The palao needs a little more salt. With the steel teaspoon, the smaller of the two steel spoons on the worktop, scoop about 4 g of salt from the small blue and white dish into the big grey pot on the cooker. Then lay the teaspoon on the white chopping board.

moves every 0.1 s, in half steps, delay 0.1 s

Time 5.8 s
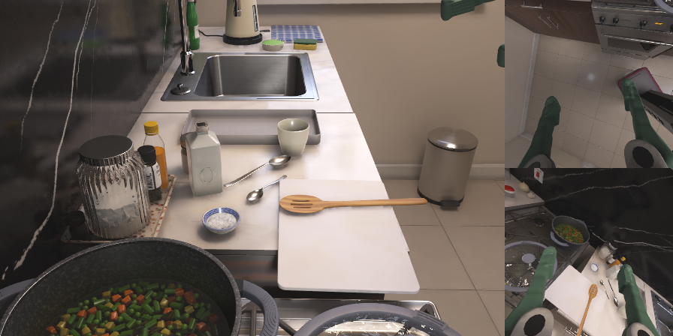C531 R565535390409538482471473592100e611519459 L665555274470591472457513589100e738524282

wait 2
R498502496503498497500
R498506490505494491500
R496510482510490487500
R492512477512486482500
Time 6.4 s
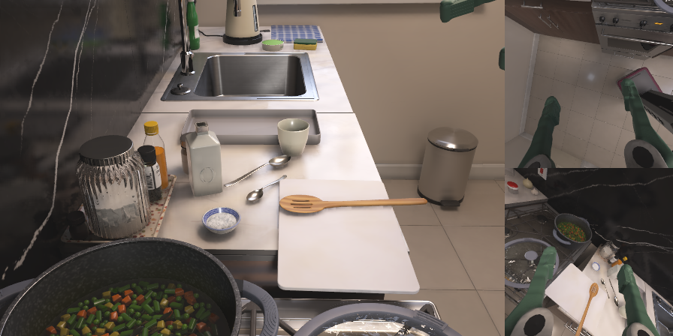C531 R564536389412543481467472590100e609518459 L665555274470591472457513589100e738524282

R491516474514484476500
R490520467517480473500
R487524464517474469500
R483526462515470465500
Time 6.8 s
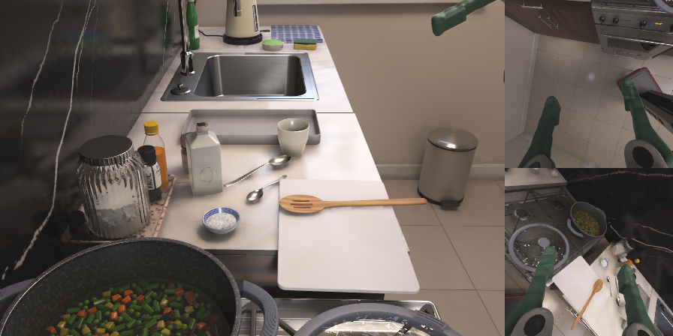C531 R562540382425561476449470581100e604516455 L665555274470591472457513589100e738524282

R479528461513468464500
R472530462508468464500
R464532463503468462500
R453536468496468462500
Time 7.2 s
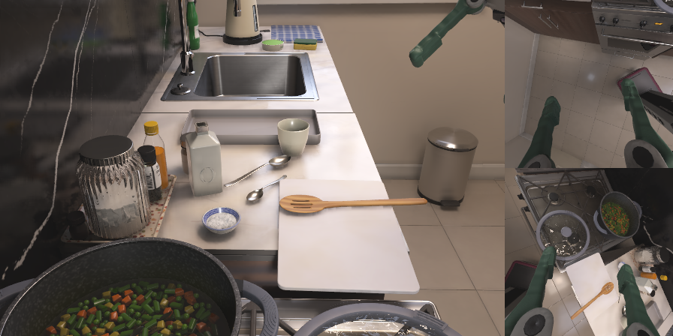C531 R557547374453582466424482563100e591516450 L665555274470591472457513589100e738524282

R443542475491470465500
R430548485486474469500
R419556499482480473500
R411564515478486479500
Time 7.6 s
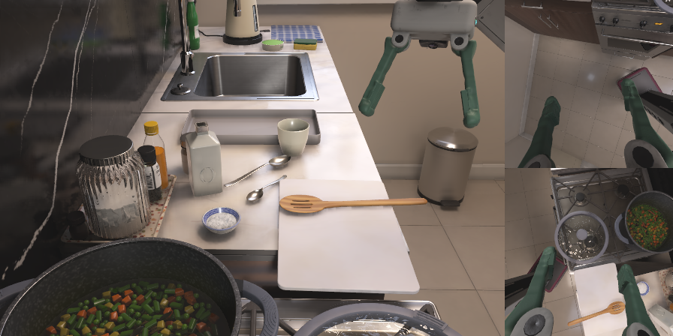C531 R543557369485587453411509545100e579524447 L665555274470591472457513589100e738524282

R406574535478492486500
R402586556479500492500
R404594575481508497500e487568519
R409602597488512503500e501550522
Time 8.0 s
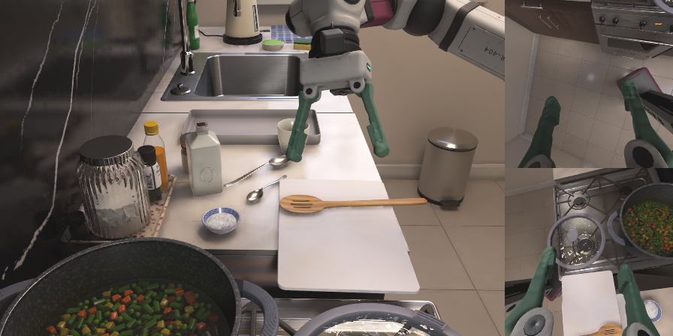C531 R522574379497578438411527538100e571539449 L665555274470591472457513589100e738524282

R421604618495516509500e509548525
R435600631499520512500e516548526
R451596642504520514500
R467588648511520515500
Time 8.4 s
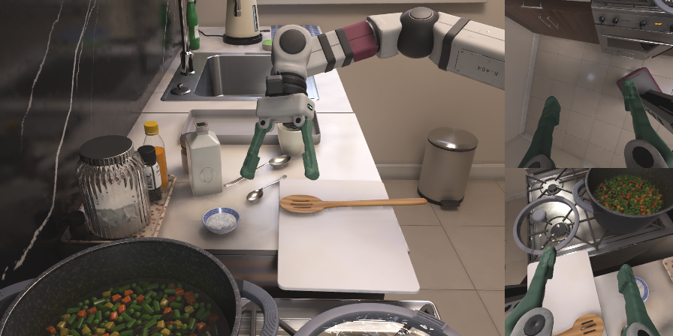C531 R505600411483575436416522549100e574553457 L665555274470591472457513589100e738524282

R482578648515518513500
R496566639516516512500
R505552627517514510500
R509538610517512510500
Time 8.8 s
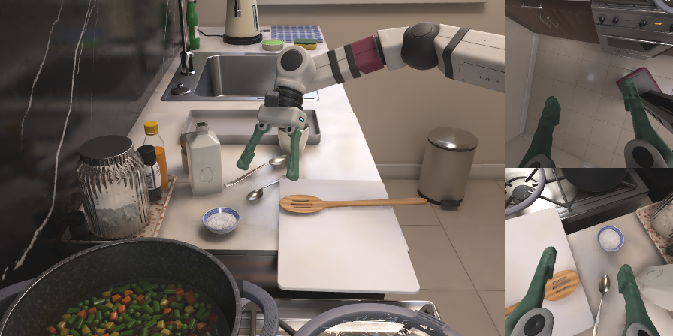C531 R504613439470578446420511559100e579559461 L665555274470591472457513589100e738524282

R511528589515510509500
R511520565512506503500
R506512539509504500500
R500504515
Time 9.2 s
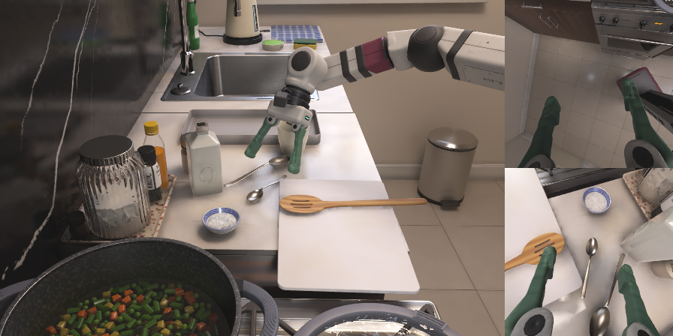C531 R507619457463582455424501565100e583561465 L665555274470591472457513589100e738524282

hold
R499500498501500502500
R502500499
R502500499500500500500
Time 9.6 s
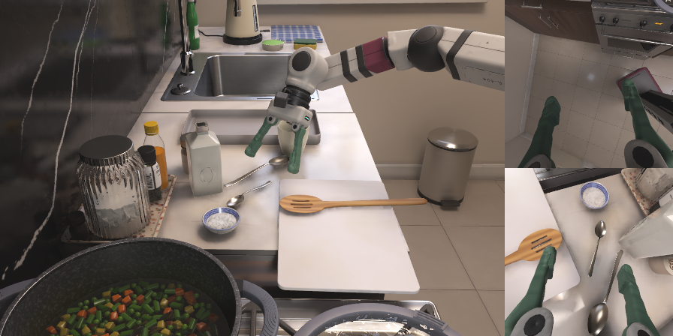C531 R507619458462582457424500565100e584561465 L665555274470591472457513589100e738524282

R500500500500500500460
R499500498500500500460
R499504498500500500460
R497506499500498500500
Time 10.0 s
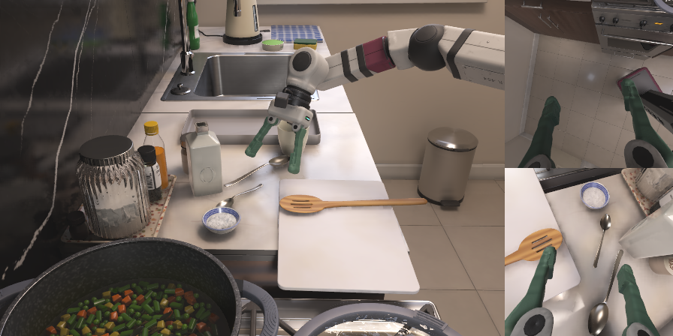C531 R507619458462582457424500565100e584560465 L665555274470591472457513589100e738524282

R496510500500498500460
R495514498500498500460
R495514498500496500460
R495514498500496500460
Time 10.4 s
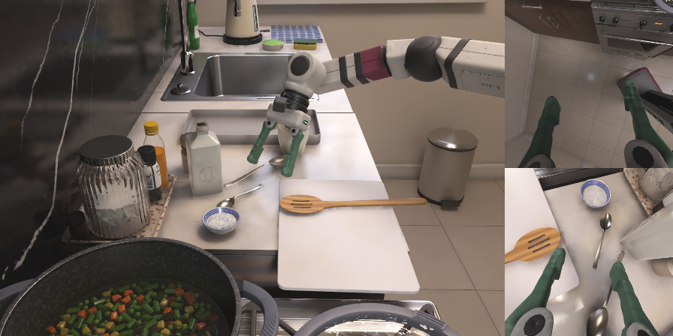C531 R506622458463582456423500564070e583566464 L665555274470591472457513589100e738524282

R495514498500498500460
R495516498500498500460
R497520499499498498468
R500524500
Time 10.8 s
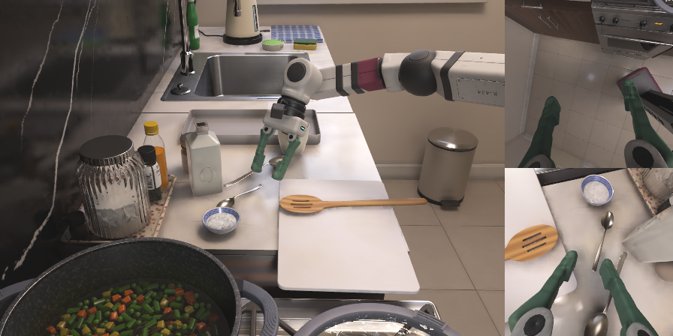C531 R505625458464582455422500562034e580572462 L665555274470591472457513589100e738524282

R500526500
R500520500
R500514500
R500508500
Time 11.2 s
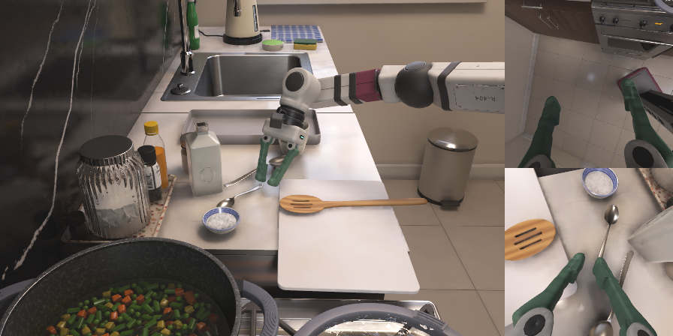C531 R504630458465582454422501562016e579577459 L665555274470591472457513589100e738524282

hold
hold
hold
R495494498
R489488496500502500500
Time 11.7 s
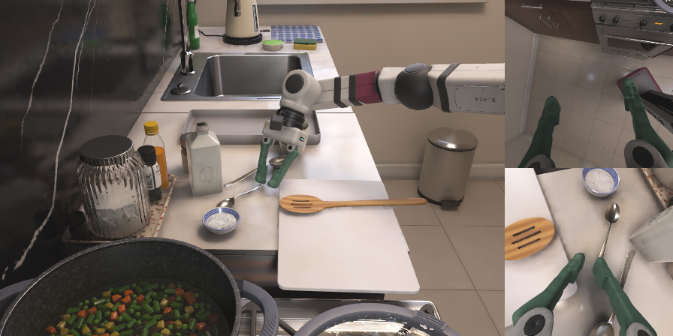C531 R504631458465582455422500562016e578578459 L665555274470591472457513589100e738524282

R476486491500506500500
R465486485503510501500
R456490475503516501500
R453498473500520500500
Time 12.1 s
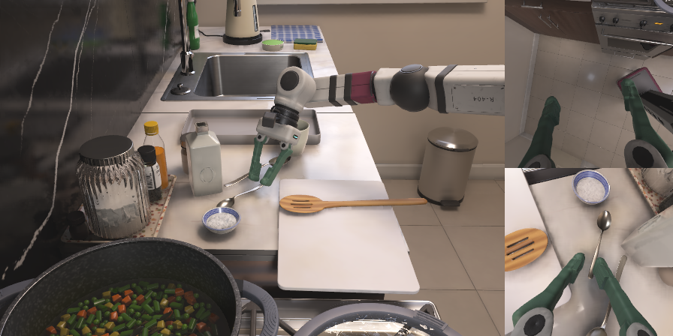C531 R500628456462582457424500565016e575577456 L665555274470591472457513589100e738524282

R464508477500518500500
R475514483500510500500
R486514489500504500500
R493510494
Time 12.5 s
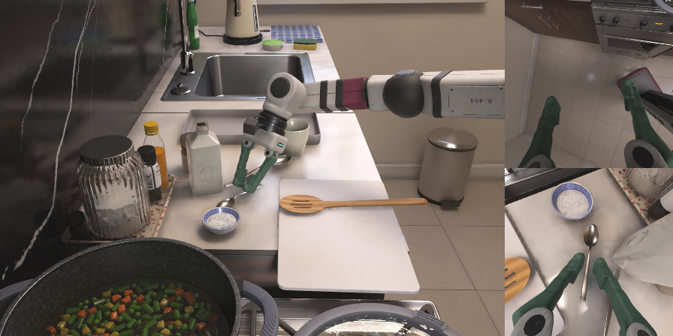C531 R491630451458582462433500574016e570579451 L665555274470591472457513589100e738524282

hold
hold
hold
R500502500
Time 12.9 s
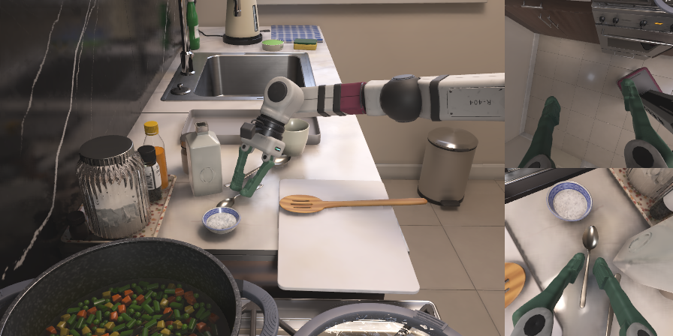C531 R491631450458582462433500574016e569580450 L665555274470591472457513589100e738524282

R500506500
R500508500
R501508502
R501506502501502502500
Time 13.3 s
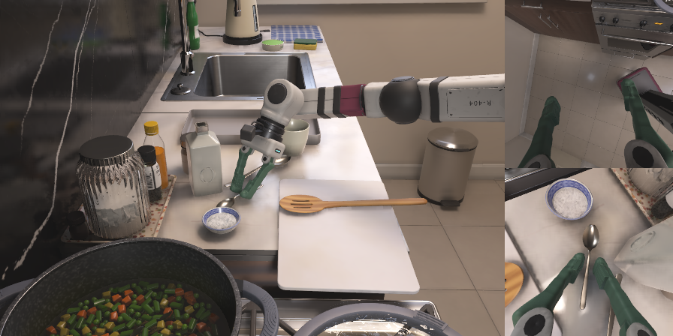C531 R491632450458582462433500574016e569580449 L665555274470591472457513589100e738524282

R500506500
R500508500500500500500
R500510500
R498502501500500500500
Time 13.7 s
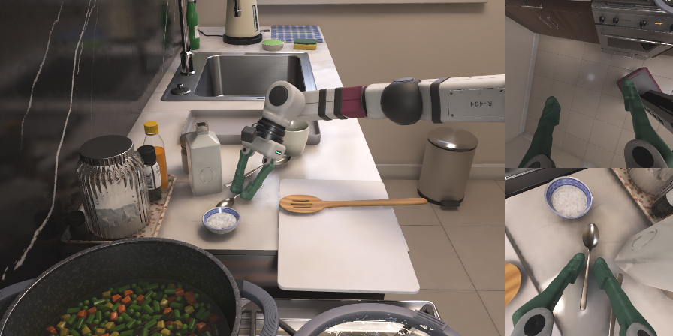C531 R491633450456582462434499575016e569581449 L666555274470591472457513589100e738524282

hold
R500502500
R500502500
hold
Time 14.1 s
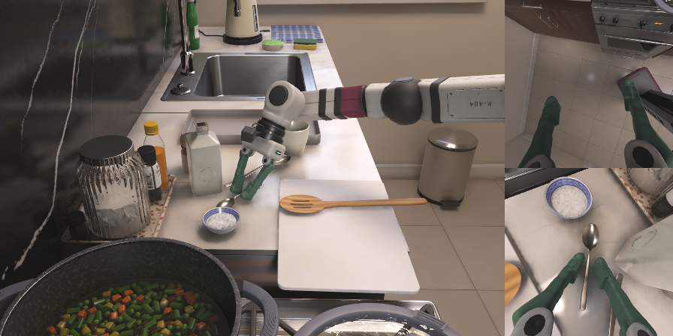C531 R491633450456582462434499575016e570581449 L665555274470591472457513589100e738524282

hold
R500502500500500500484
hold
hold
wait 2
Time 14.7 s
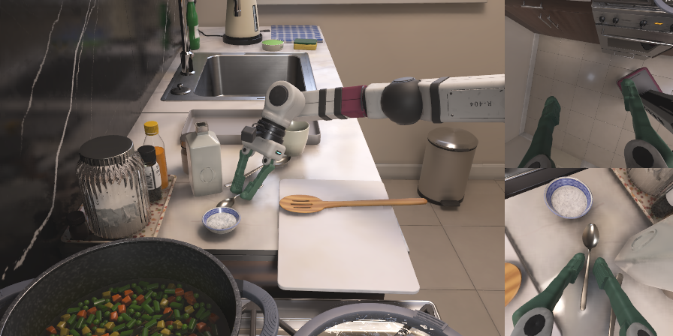C531 R491633450456582462433499575015e570581449 L665555274470591472457513589100e738524282

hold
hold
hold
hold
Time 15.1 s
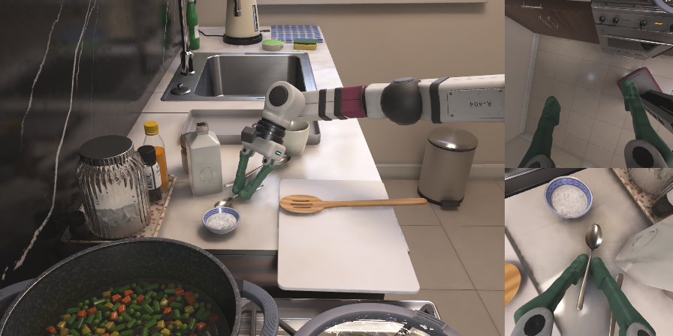C531 R491633450456582462433499575005e570581449 L665555274470591472457513589100e738524282

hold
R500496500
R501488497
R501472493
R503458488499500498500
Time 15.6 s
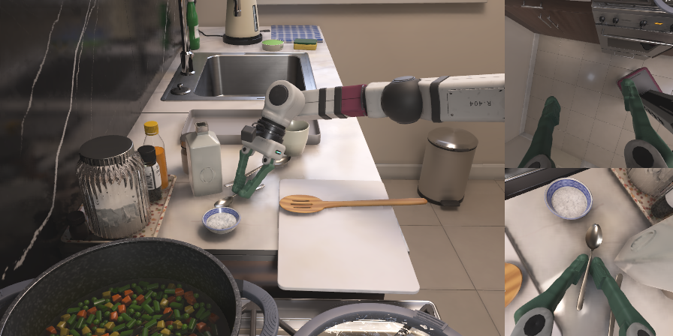C531 R491632450456582462434499575005e570580451 L665555274470591472457513589100e738524282

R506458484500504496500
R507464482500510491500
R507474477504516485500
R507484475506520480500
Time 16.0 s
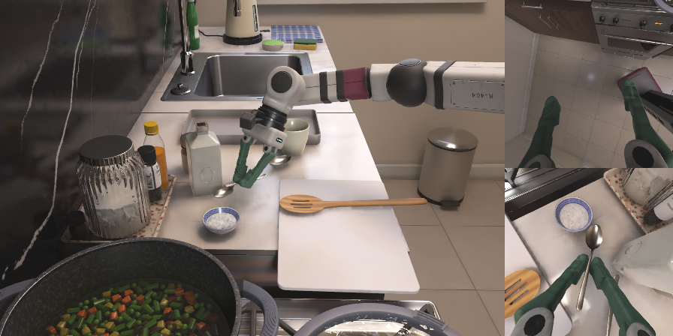C531 R491623447458583464437501577005e573573455 L665555274470591472457513589100e738524282

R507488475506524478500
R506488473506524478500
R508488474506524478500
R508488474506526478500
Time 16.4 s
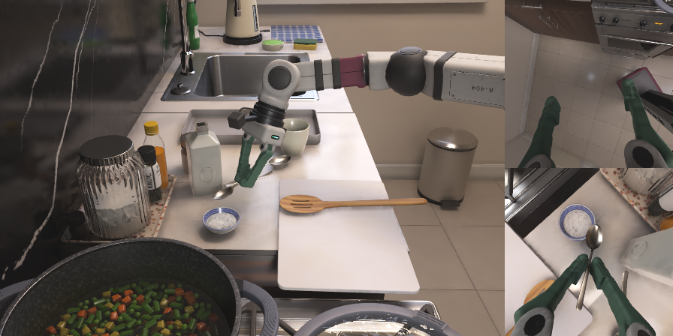C531 R493621441466591475452506587005e571568454 L665555274470591472457513589100e738524282

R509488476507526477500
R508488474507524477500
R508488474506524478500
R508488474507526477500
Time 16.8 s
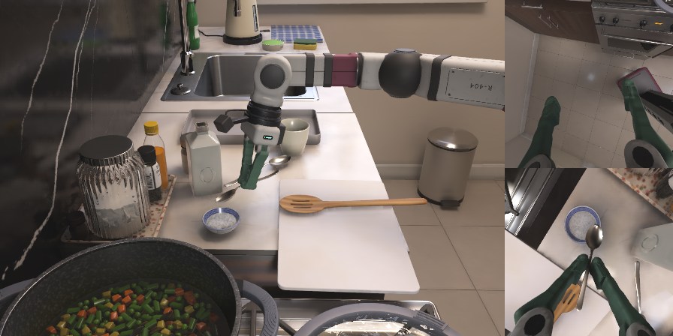C531 R494618435478596485471508595005e565567448 L665555274470591472457513589100e738524282

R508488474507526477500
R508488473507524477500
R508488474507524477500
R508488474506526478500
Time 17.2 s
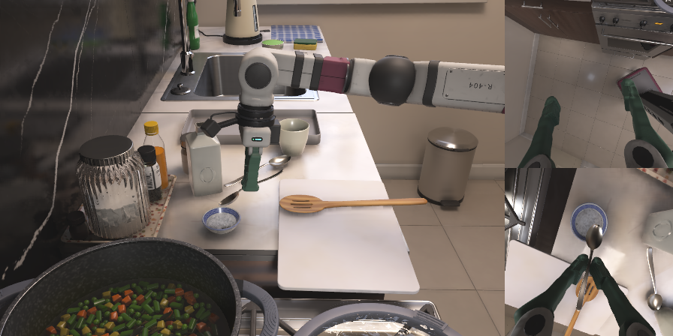C531 R496615430493599493492507599005e559568438 L665555274470591472457513589100e738524282

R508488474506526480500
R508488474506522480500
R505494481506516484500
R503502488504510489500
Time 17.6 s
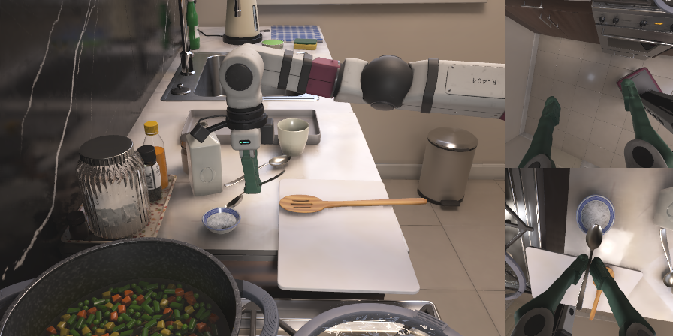C531 R498613424509600496512503599005e552563427 L665555274470591472457513589100e738524282

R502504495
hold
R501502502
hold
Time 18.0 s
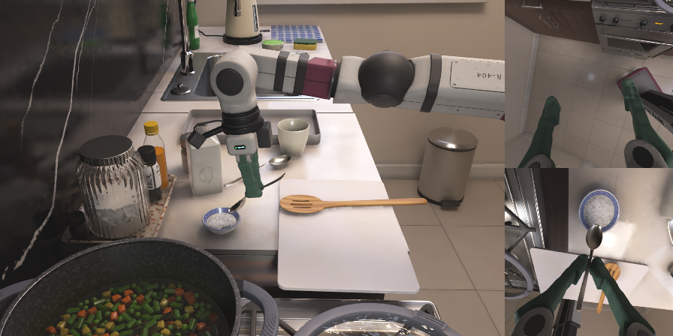C531 R498613422513599498516500599005e551560422 L665555274470591472457513589100e738524282

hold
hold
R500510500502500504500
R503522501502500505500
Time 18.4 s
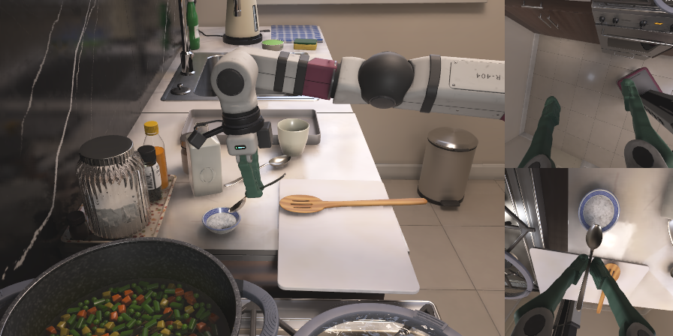C531 R498613423513599498516500599005e551561422 L665555274470591472457513589100e738524282

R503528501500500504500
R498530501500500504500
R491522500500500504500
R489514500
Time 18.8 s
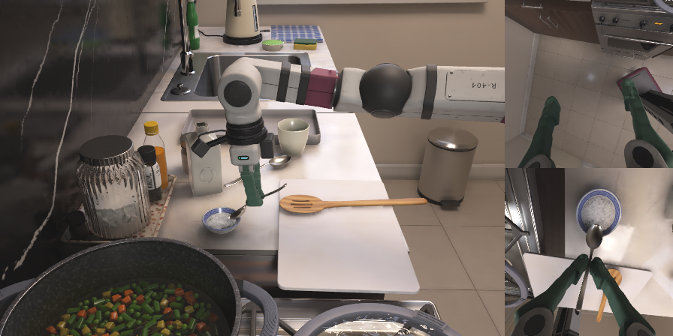C531 R498619423510600499516500599005e553568426 L665555274470591472457513589100e738524282

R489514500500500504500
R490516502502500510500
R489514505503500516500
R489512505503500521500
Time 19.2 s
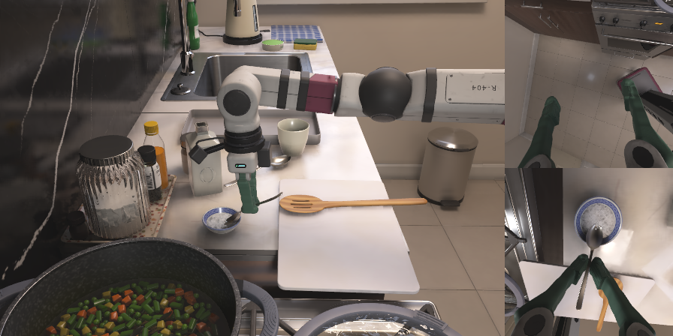C531 R496623423505600500516500599005e553569426 L665555274470591472457513589100e738524282

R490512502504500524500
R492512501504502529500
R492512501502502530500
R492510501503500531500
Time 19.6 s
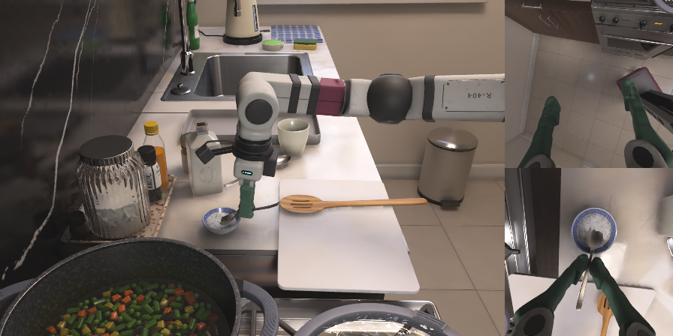C531 R494625424486599503517499599005e559575437 L665555274470591472457513589100e738524282

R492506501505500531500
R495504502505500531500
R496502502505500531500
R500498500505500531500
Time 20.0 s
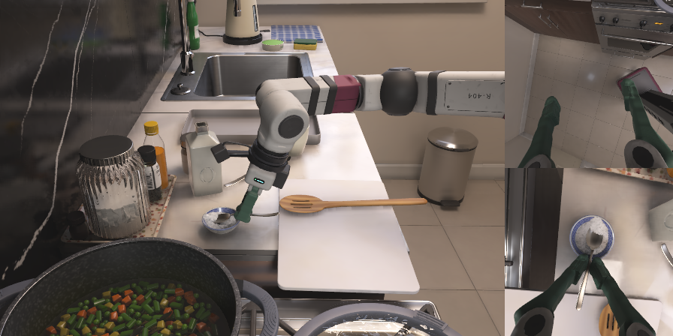C531 R492627424463593507517499599005e565574447 L665555274470591472457513589100e738524282

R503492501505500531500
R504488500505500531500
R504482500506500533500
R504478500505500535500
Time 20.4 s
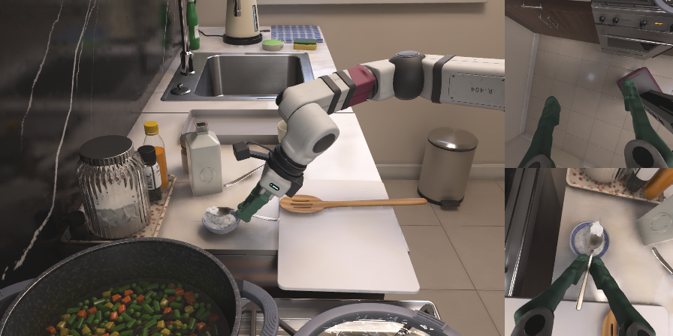C531 R493626424442581510517499599005e570569454 L665555274470591472457513589100e738524282

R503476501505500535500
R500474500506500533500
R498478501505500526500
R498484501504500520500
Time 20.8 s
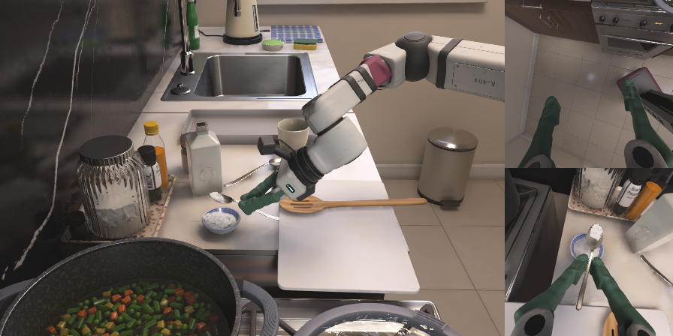C531 R493621423423562513516500599005e573562456 L665555274470591472457513589100e738524282

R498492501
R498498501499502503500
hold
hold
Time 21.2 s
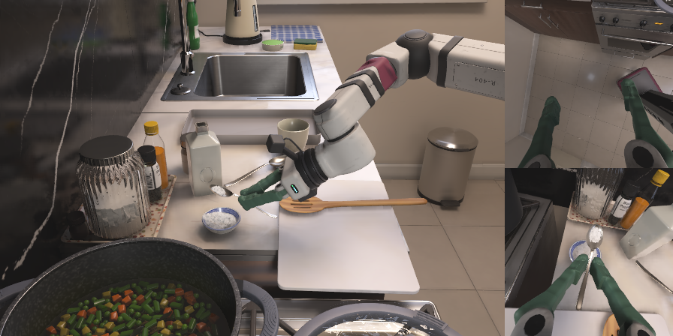C531 R493619423418555514516500599005e573561457 L665555274470591472457513589100e738524282

hold
hold
hold
R501496497
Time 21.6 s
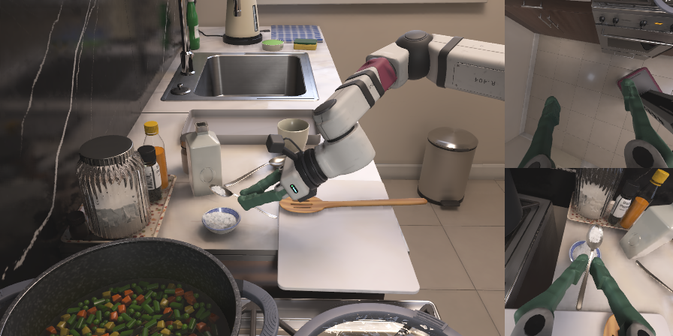C531 R493619424418555514517500599005e573561457 L665555274470591472457513589100e738524282

R501492493500498500500
R499480483501494497500
R499468472499492494500
R499460463499490492500
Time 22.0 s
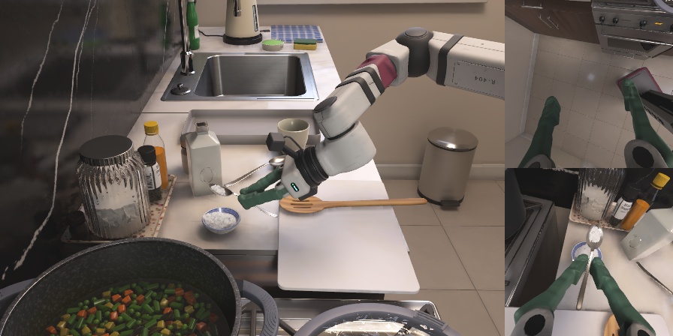C531 R493617422418556512515500599005e573559456 L665555274470591472457513589100e738524282

R497456458499488492500
R496452456499486492500
R496454456500488491500
R497460449500488491500
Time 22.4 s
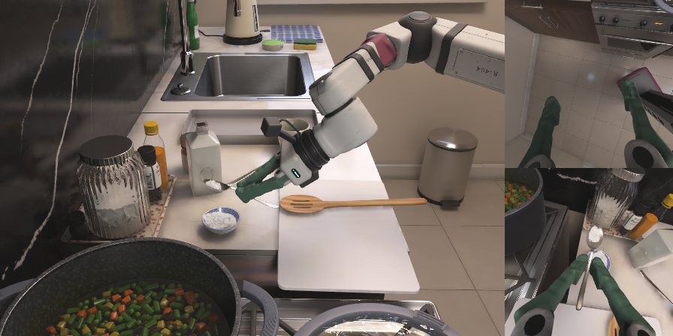C531 R492607413421561505506500600005e571552453 L665555274470591472457513589100e738524282

R496468441499486492500
R493478435499486494500
R492484427500488496500
R492486423500488496500
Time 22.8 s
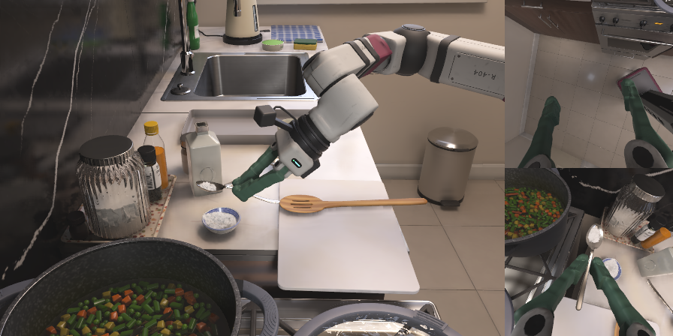C531 R491599400425566498496499600005e567560450 L665555274470591472457513589100e738524282

R494488422501486493500
R494488422501486493500
R494486422499486494500
R496486425498488495500
